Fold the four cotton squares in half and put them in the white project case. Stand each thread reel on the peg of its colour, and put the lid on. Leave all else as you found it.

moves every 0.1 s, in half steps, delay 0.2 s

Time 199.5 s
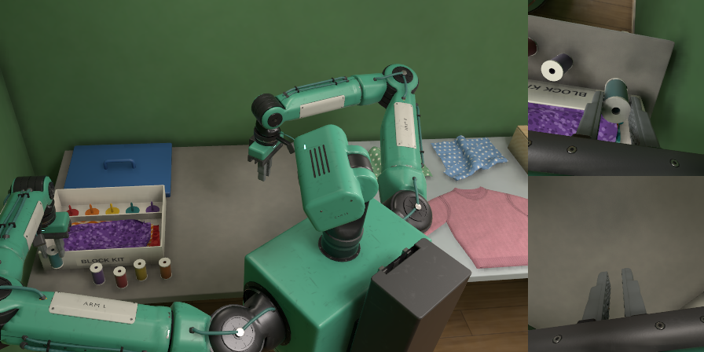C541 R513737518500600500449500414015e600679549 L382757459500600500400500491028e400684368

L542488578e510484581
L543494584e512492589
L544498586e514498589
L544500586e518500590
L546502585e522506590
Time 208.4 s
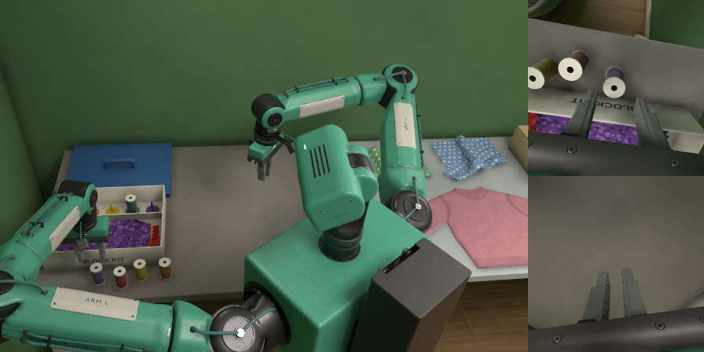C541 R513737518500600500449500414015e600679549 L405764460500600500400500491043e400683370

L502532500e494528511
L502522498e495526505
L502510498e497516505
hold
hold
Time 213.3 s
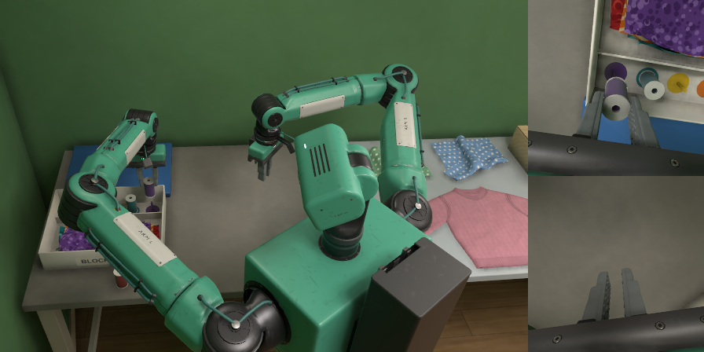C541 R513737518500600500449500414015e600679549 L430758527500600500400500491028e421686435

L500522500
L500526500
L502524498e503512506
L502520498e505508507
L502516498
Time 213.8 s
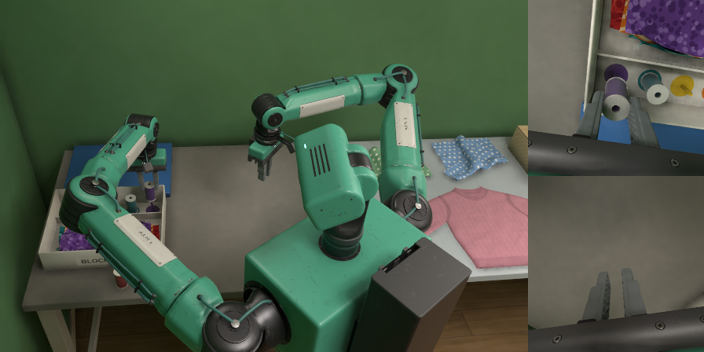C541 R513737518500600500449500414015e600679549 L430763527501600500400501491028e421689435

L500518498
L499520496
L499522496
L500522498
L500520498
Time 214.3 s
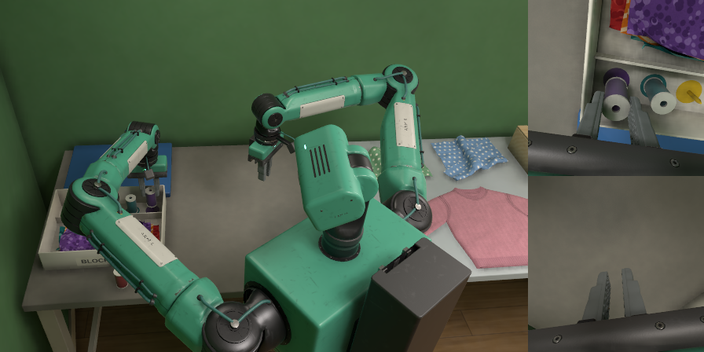C541 R513737518500600500449500414015e600679549 L431769527501600500400501491028e421691436

L500516498500500502500
L500512498
hold
hold
hold
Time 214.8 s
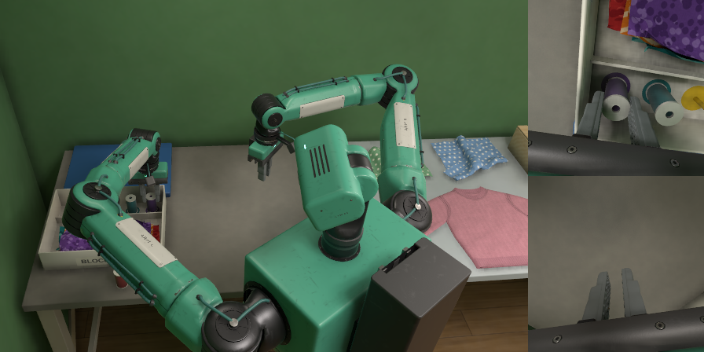C541 R513737518500600500449500414015e600679549 L431775527500600500400500491028e421694437

hold
hold
L499498496
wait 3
L500498498500500500510
L500498498500500500508
hold
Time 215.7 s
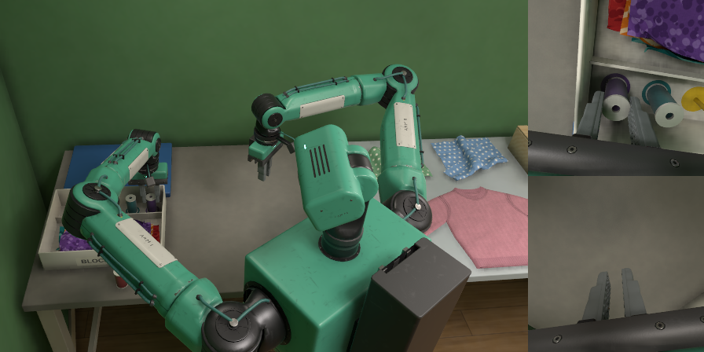C541 R513737518500600500449500414015e600679549 L430775527500600500400500491028e421694437

hold
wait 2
L502492498
L502484498
L500472498
L499462496e504482499
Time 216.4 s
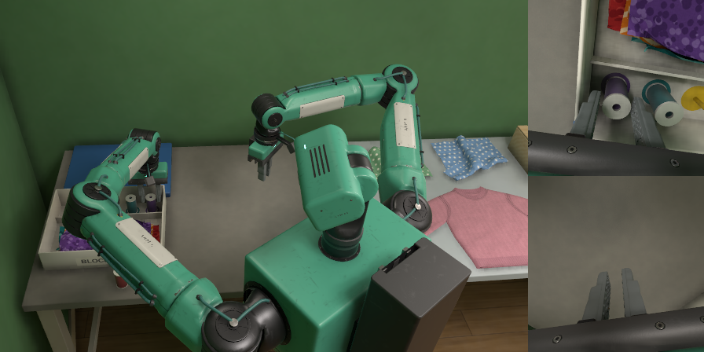C541 R513737518500600500449500414015e600679549 L431774527500600500400500491036e421694437

L501454494e504476497
L503448491500500500503e501476494
L502450479e493478483
L502458463e485476470
L502468445e475474454
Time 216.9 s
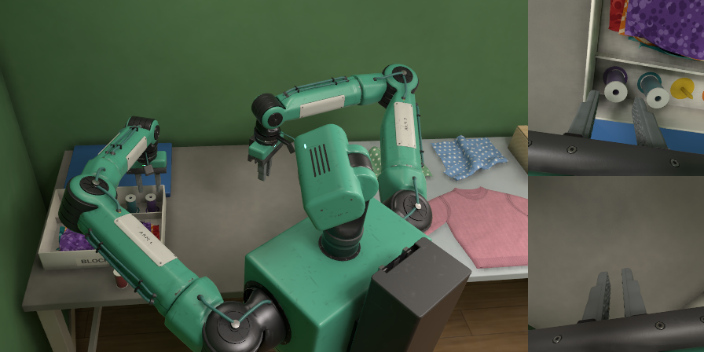C541 R513737518500600500449500414015e600679549 L431762526500600500400500490039e421688435

L503478428500500500503e469474442
L503488416e466480435
L503496412e465488429
L502502410e467492427
L504506408e471492428
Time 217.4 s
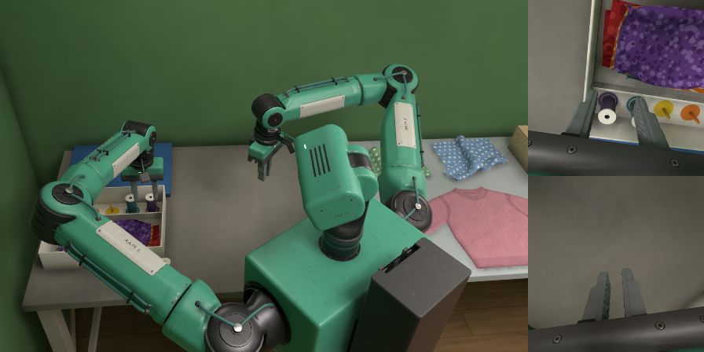C541 R513737518500600500449500414015e600679549 L431756508499600500400499490042e413680421

L506506408
L506506408
L504506408
L504506408e482502424
L504506418500500498500e488500433
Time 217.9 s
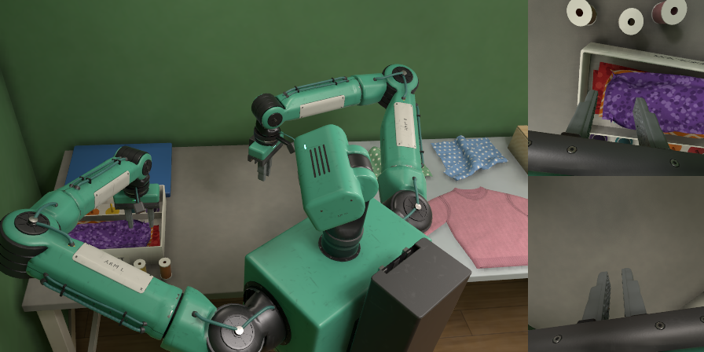C541 R513737518500600500449500414015e600679549 L432758483499600500400499490042e405678399

L504504430
L503502451
L501500471
L501500486
hold
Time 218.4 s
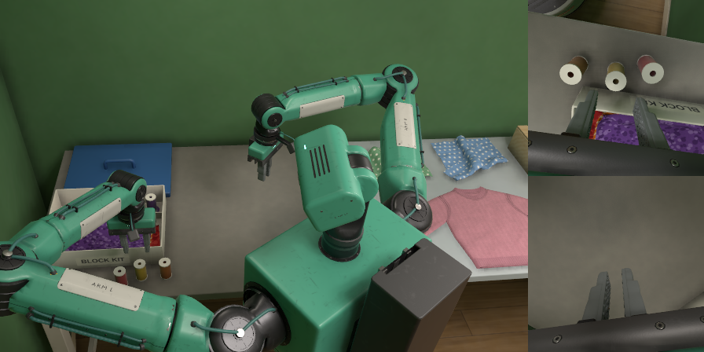C541 R513737518500600500449500414015e600679549 L432759465500600501400500490042e401679380

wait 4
L502498500
hold
hold
L502512500
L502526502
L502540502
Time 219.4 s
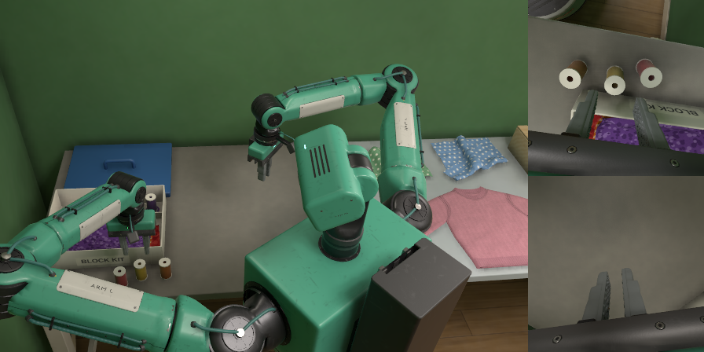C541 R513737518500600500449500414015e600679549 L433759464500600500400500490042e401679379

L502548500
L502548500
L502542500e497516515
L500532500e498510513
L502522498e500508510
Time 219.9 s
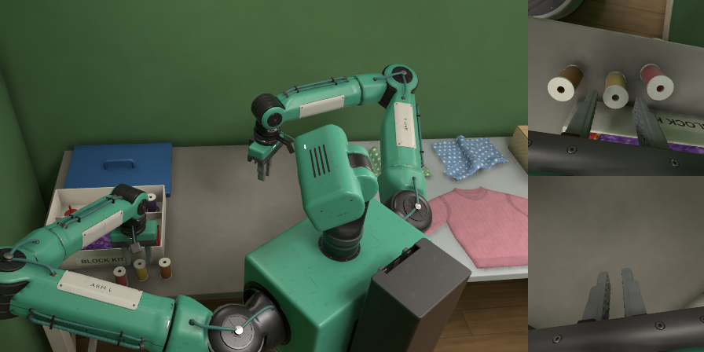C541 R513737518500600500449500414015e600679549 L433771464500600500400500490042e400684382

L502510498
hold
hold
L500498500500500500496
hold
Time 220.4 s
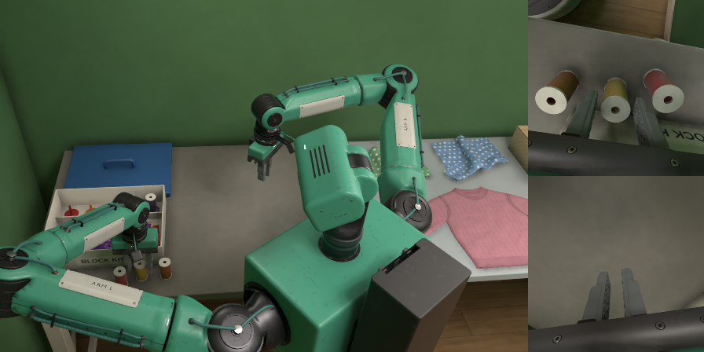C541 R513737518500600500449500414015e600679549 L433776464500600500400500490042e400686384

L502498498500500500496
L502498498
L502498500500500502496
hold
L502498498500500500496
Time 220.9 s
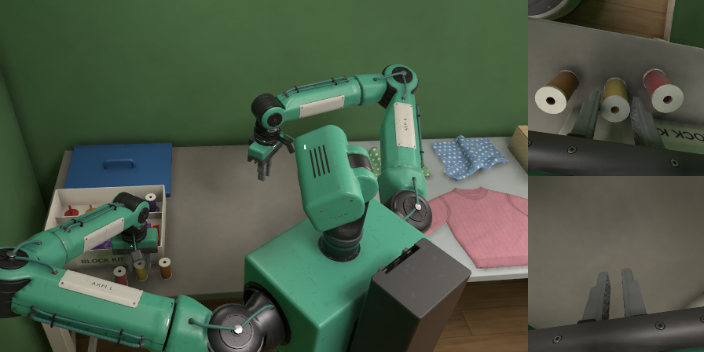C541 R513737518500600500449500414015e600679549 L433776465500600500400500490031e400686384

hold
L502498498500500500496
hold
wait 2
L500492500
L500482500
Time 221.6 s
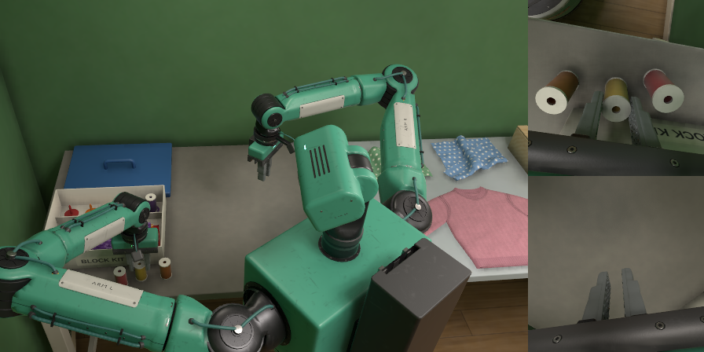C541 R513737518500600500449500414015e600679549 L433776464500600500400500490030e400686384

L502466498
L504454497
L502444500
L498438502e507474493
L496440511e509472503
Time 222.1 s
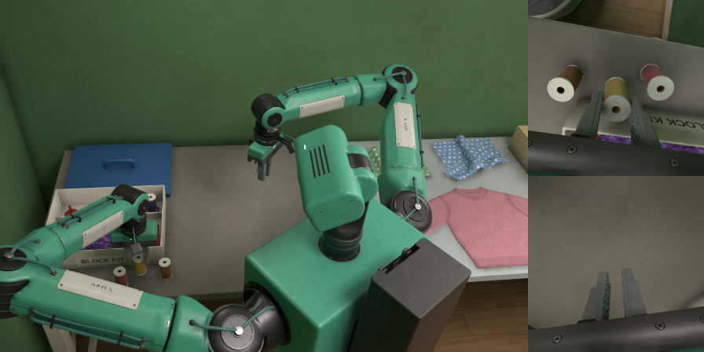C541 R513737518500600500449500414015e600679549 L433768464500600500400500490030e400683382

L490446524
L479458542
L469468556
L462482570e508500555
L459490576e512502565
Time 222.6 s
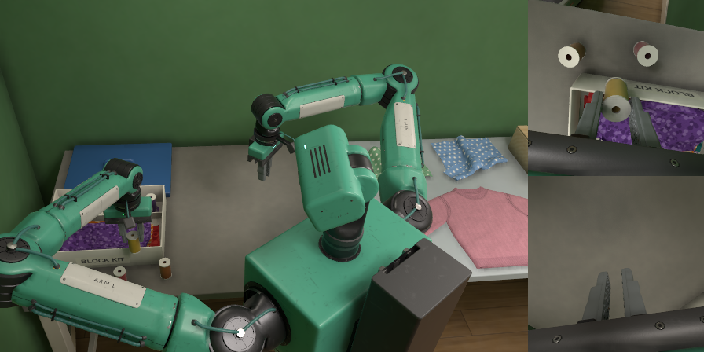C541 R513737518500600500449500414015e600679549 L429754472500600500400500490030e402677383

L457496581e513508571
L456498583e515512573
L456498583e517516574
L456500581e522518575
L456500581e526522579
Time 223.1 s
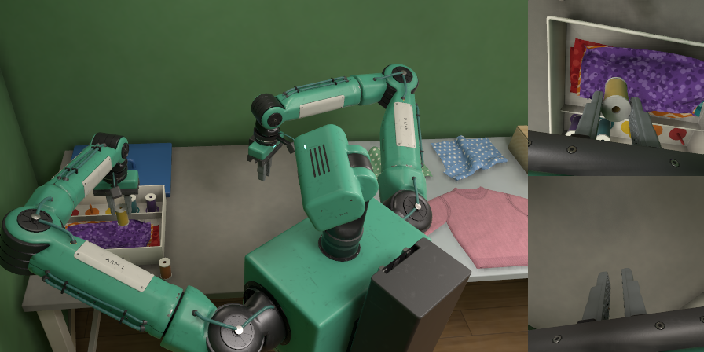C541 R513737518500600500449500414015e600679549 L417752494501600499400500490030e405678401

L457502579e529528580
L460506572e530532578
L465512563e531534572
L472516550e529534560
L480518536e525532546
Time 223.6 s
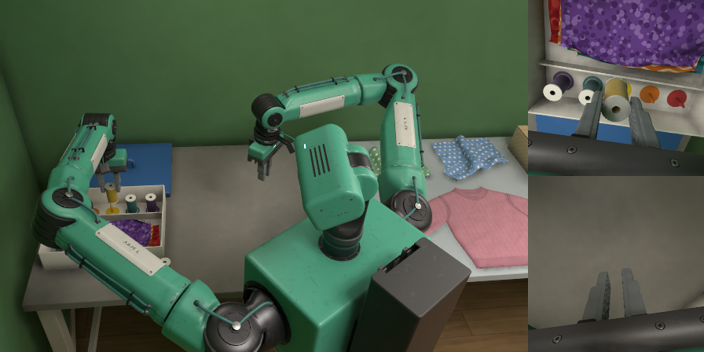C541 R513737518500600500449500414015e600679549 L405754516501600499400501490030e412684422

L487514521e518522531
L492508510
hold
hold
hold
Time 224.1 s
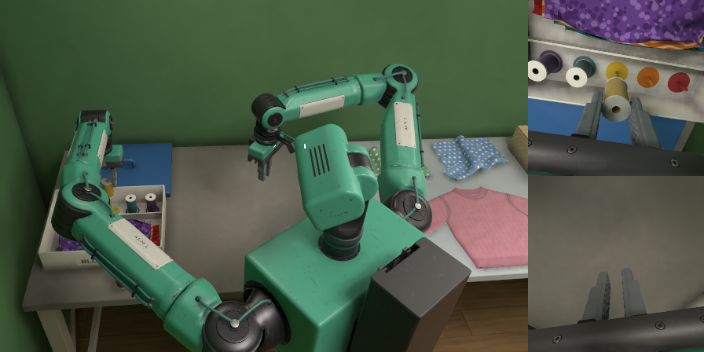C541 R513737518500600500449500414015e600679549 L401758524500600500400500490030e418690432

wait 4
L499506496
L499514496
L500524498
L500528498
L500526498
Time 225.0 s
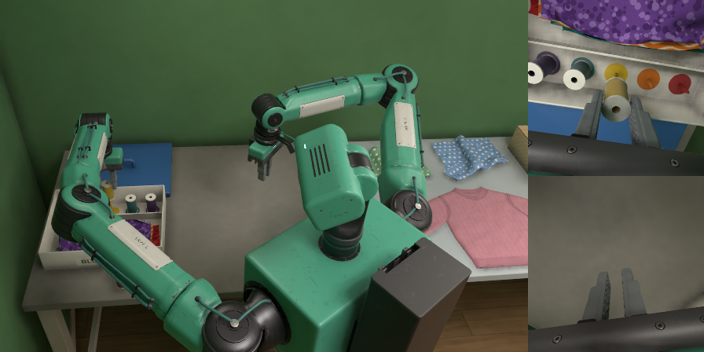C541 R513737518500600500449500414015e600679549 L401760524500600500400500490030e417691432

L500522498
L502518498
L502518498
L502520498
L502522498
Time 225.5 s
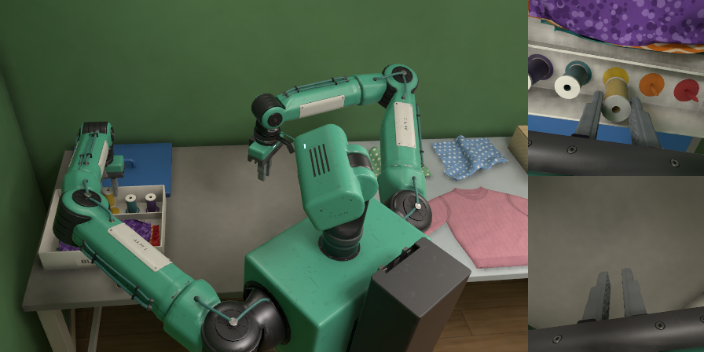C541 R513737518500600500449500414015e600679549 L401767524500600500400500490030e417695432

L500522498e506514511
L500520498e506514511
L502516498e505512505
L502512498
L502506498
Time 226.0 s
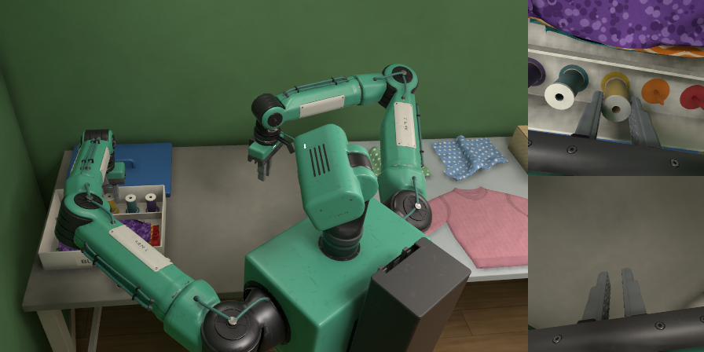C541 R513737518500600500449500414015e600679549 L401774524500600500400500490030e417698433

hold
hold
hold
L500498498500500500510
hold
L502498498
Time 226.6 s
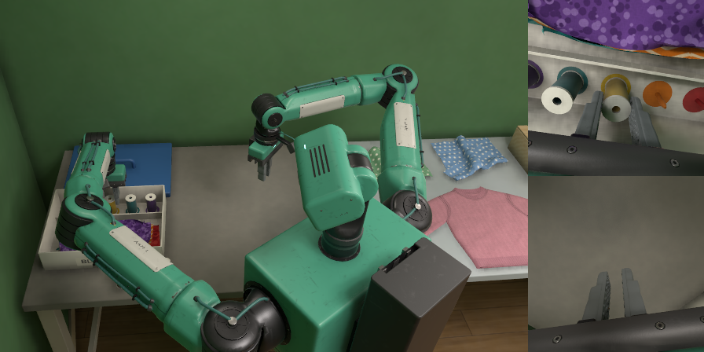C541 R513737518500600500449500414015e600679549 L401775524500600500400500490030e417699433

hold
hold
hold
L502490498
L502482498
L501472496
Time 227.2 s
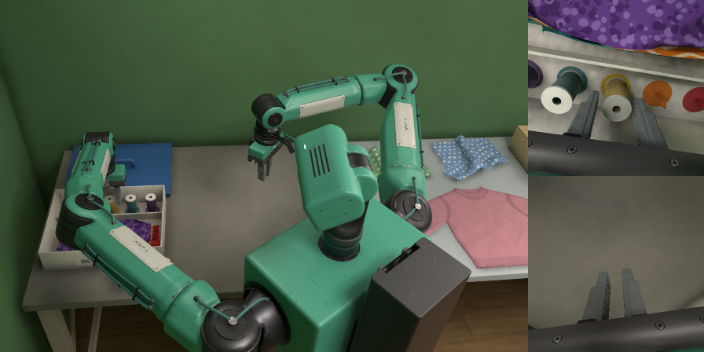C541 R513737518500600500449500414015e600679549 L401775524500600500400500490040e417699434

L501462496
L501452496
L505446493
L513450483e498468486
L523456471
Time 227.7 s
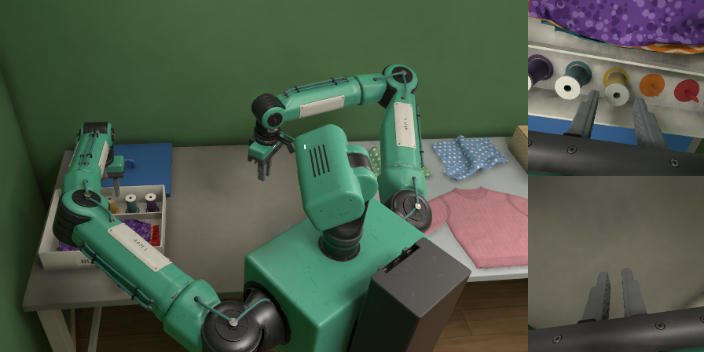C541 R513737518500600500449500414015e600679549 L401766524500600500400500490040e417695432

L535466457
L545478443
L551488434e476472443
L556494429e480470443
L562500428
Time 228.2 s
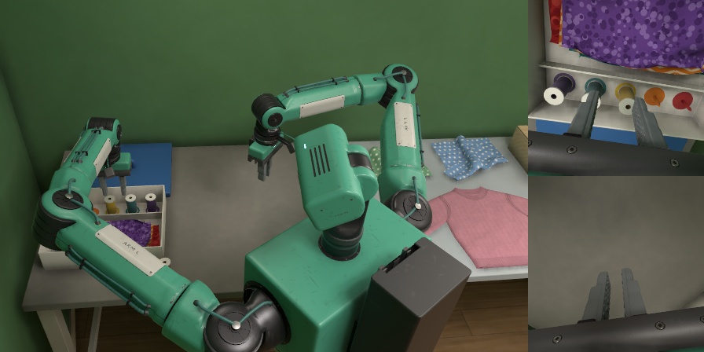C541 R513737518500600500449500414015e600679549 L410757513500600500400500490040e412686422

L562504428
L560506426
L562506426e488486453
L562504428e493482459
L562506426
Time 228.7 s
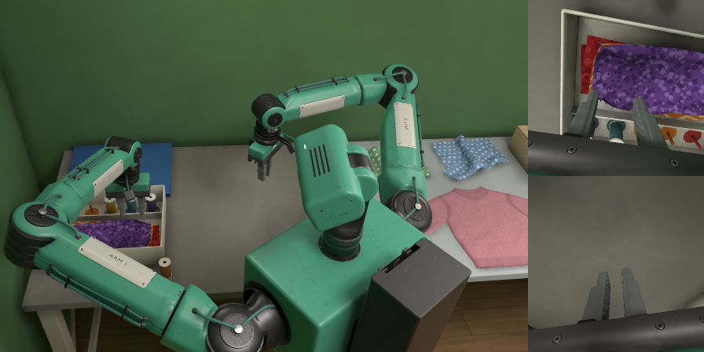C541 R513737518500600500449500414015e600679549 L426757493499600500400500490040e406680405

L562506428
L560506428
L554504436e497490470
L545502445
L534502461
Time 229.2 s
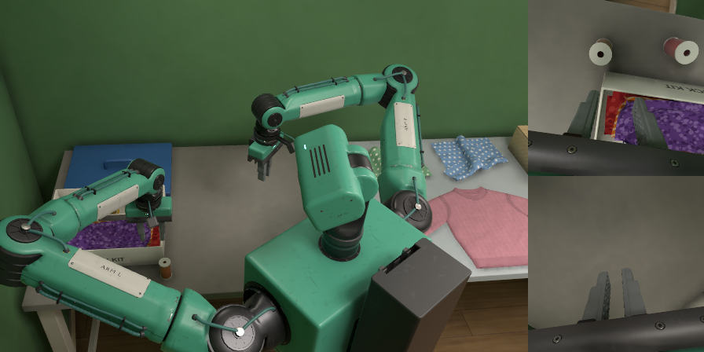C541 R513737518500600500449500414015e600679549 L443759474500600500400500490040e404677393

L522502476
L510500488
L503498495
hold
hold
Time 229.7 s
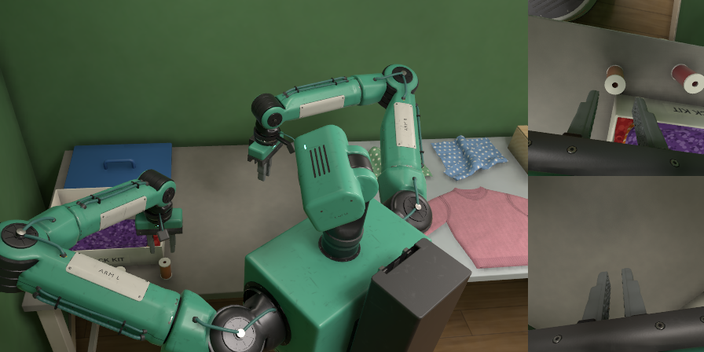C541 R513737518500600500449500414015e600679549 L449759466500600500400500490040e404675389

hold
hold
L502500500
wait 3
L500512500
L500526500
L502540500
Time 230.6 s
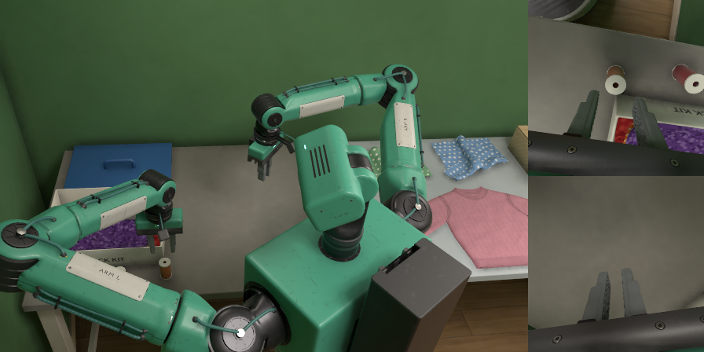C541 R513737518500600500449500414015e600679549 L449760466500600500400500490040e404675389

L502548500e495522517
L502548498e497520517
L500542498e497518515
L500532500
L500522500
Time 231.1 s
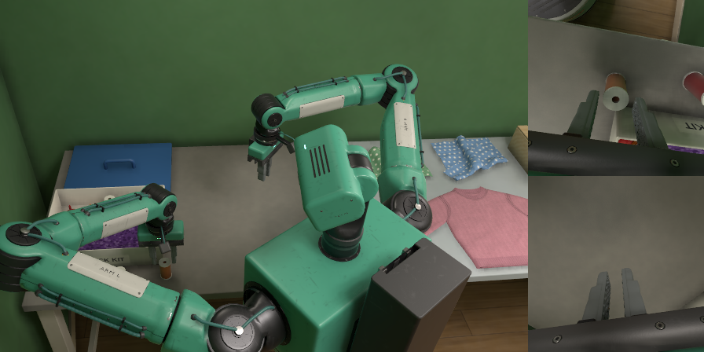C541 R513737518500600500449500414015e600679549 L449772467500600500400500490040e403680393

L502512498
hold
hold
hold
L500498500500500500496
hold
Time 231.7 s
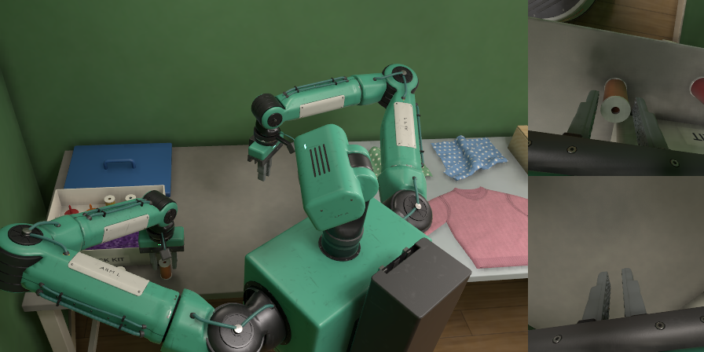C541 R513737518500600500449500414015e600679549 L449776466500600500400500491040e402683395

L502498498
L502498498500500500496
hold
L502498500500500500496
hold
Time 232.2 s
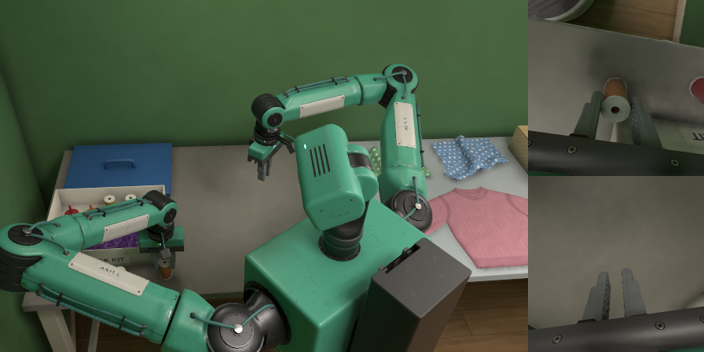C541 R513737518500600500449500414015e600679549 L449776467500600500400500491032e402683395

L500498498500500500496
hold
hold
hold
hold
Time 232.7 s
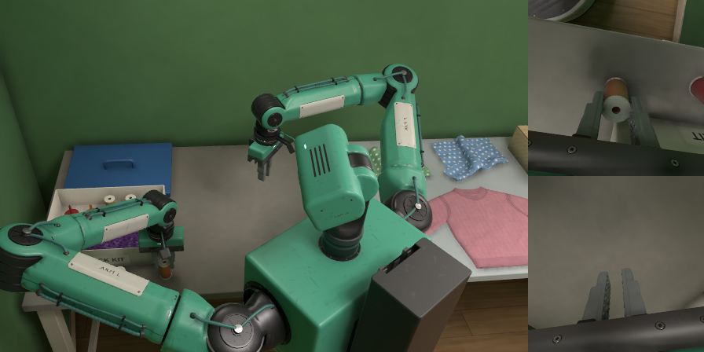C541 R513737518500600500449500414015e600679549 L449776467500600500400500491028e402683395

L502492500
L502482500
L502468498
L502456498
L502446498e506474487
L500440500e507470484
L493440505e506476487
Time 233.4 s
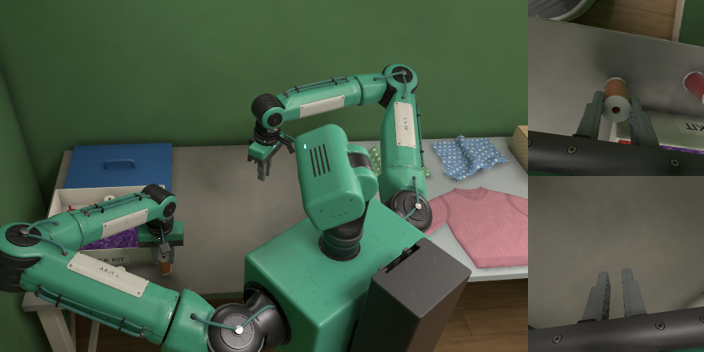C541 R513737518500600500449500414015e600679549 L449770467500600500400500490028e403680393

L484446513e505482493
L468456526e504490501
L456468538e501498508
L444478549e502504520
L437488556e503506528
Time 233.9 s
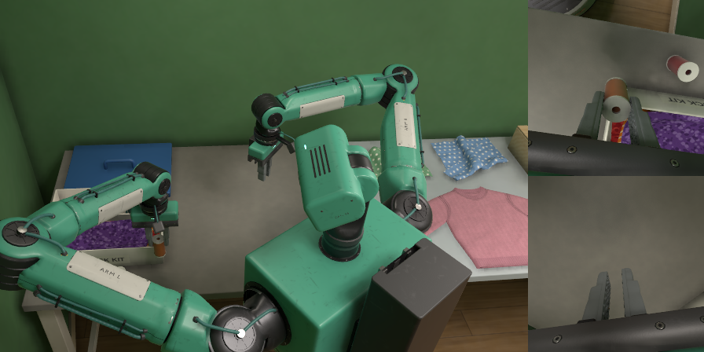C541 R513737518500600500449500414015e600679549 L445755470500600500400500491028e404674390

L435494558e504510536
L433498559e502516536
L431498559502500502500e503520540
L431500557e506518544
L433500559e509520549
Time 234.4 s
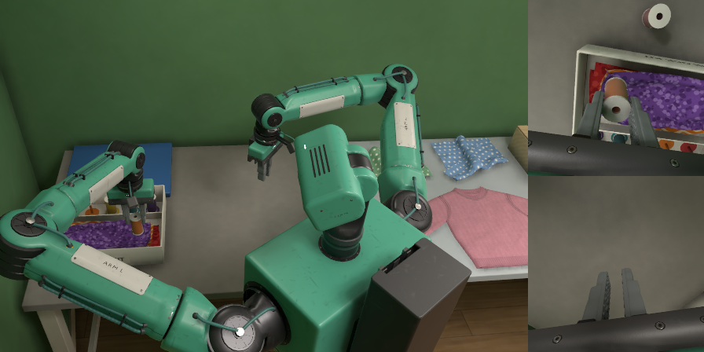C541 R513737518500600500449500414015e600679549 L427752486501600499400501491028e405676397

L433500559e511522553
L431500559e514524558
L431498559e519522562
L433500559
L435500558
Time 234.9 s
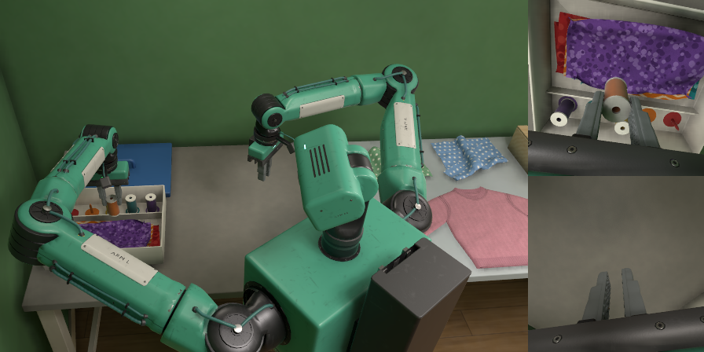C541 R513737518500600500449500414015e600679549 L408753503501600499400501490028e408681410

L440506553
L447512546
L459516534
L472516523
R502498498 L482514513
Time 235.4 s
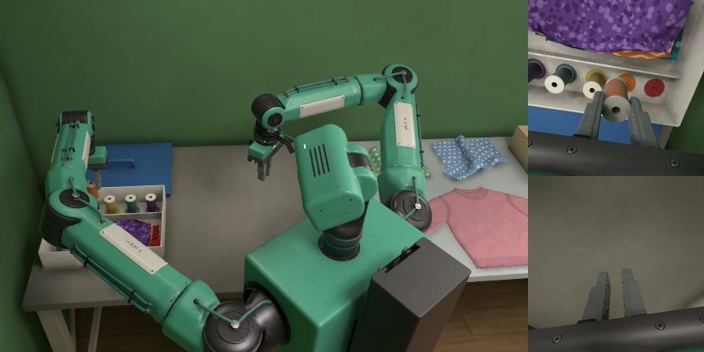C541 R513737518500600500449500414015e600679549 L391755518501600499400501491028e415690428

L491510506
hold
hold
L502498498
hold
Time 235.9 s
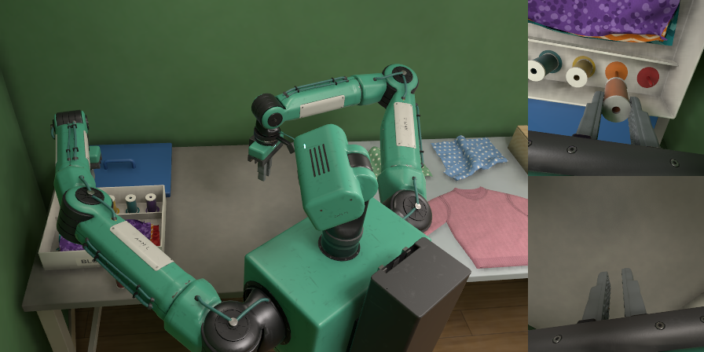C541 R513737518500600500449500414015e600679549 L386758522500600500400500490028e418695434

L502500498
L502506498
L500514498e508510511
L500522498e508512511
L500526498
L501526496
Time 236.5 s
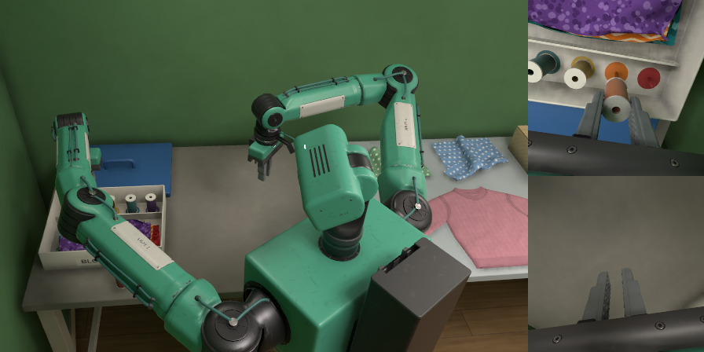C541 R513737518500600500449500414015e600679549 L386761523500600500400500490028e419696435

L501522496
L502518498
L502518498
L502520498
L501522496
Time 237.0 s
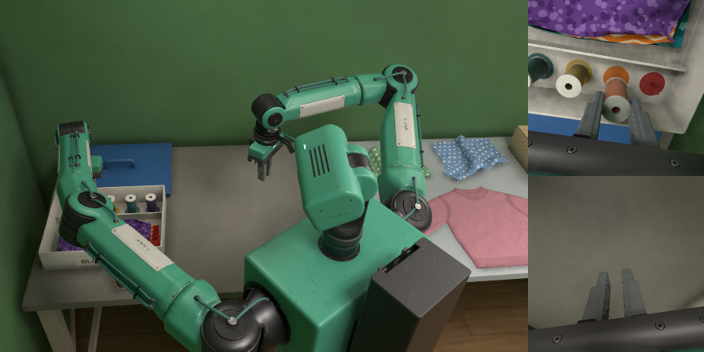C541 R513737518500600500449500414015e600679549 L386768523500600500400500490028e418699435

L499522496
L500522498
L502518498
L504512497
hold
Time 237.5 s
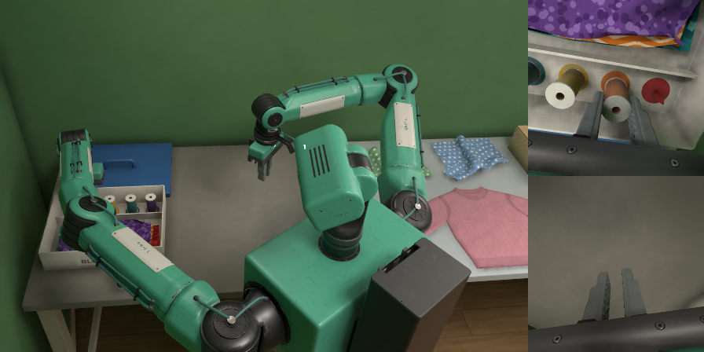C541 R513737518500600500449500414015e600679549 L386774523500600500400500490028e418703436

hold
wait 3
L501498496
hold
hold
L501496496
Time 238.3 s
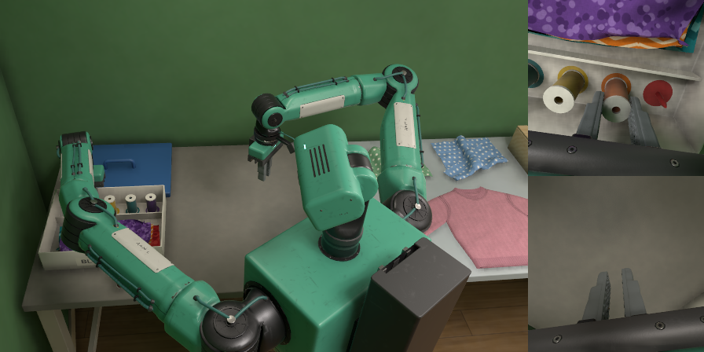C541 R513737518500600500449500414015e600679549 L386776522500600500400500490028e418704436

hold
L502498498500500500512
L502498498
hold
hold
hold
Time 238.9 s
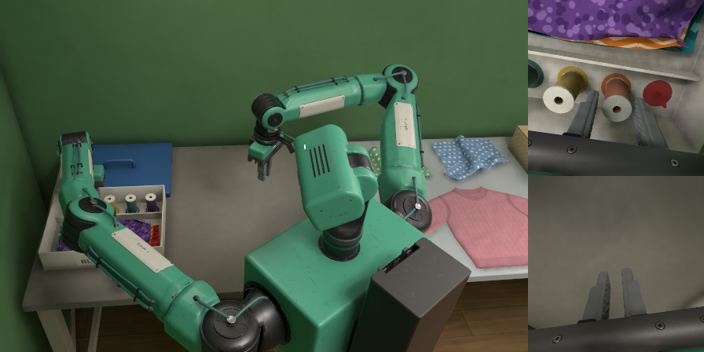C541 R513737518500600500449500414015e600679549 L386775522500600500400500490040e418704435

hold
L501492496
L501484496
L502472498
L502462498e509482505
L503452495
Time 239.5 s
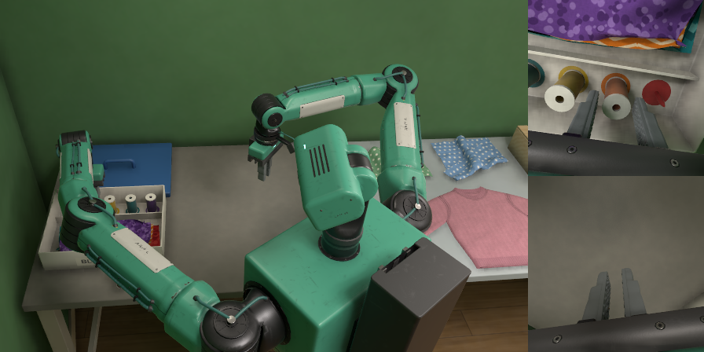C541 R513737518500600500449500414015e600679549 L386774522500600500400500491040e418703435

L505446493
L509450482
L515458469
L524468453
L534474439e468462433
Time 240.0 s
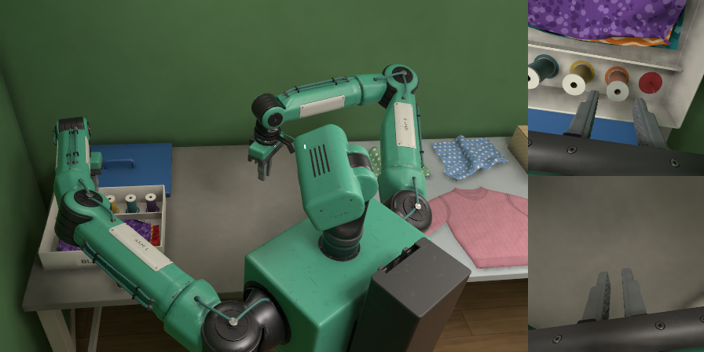C541 R513737518500600500449500414015e600679549 L387762521500600500400500490040e417695432

L540484428e466466425
L545494421e468474422
L544500419e472480424
L546504417e476486425
L546506417e481488428
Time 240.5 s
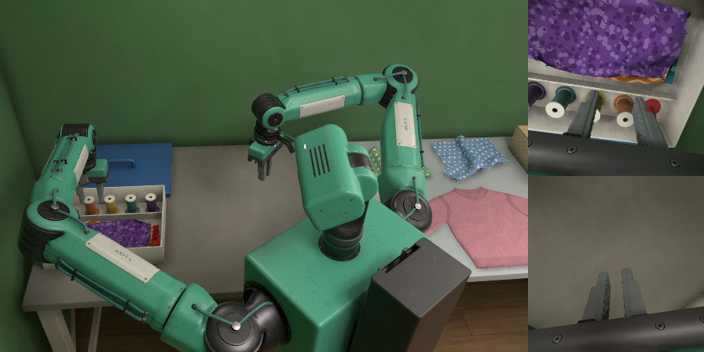C541 R513737518500600500449500414015e600679549 L396756504500600500400500491040e407685412

L544506419
L546506419
L546506417
L546506417e492496434
L544506419e495498438
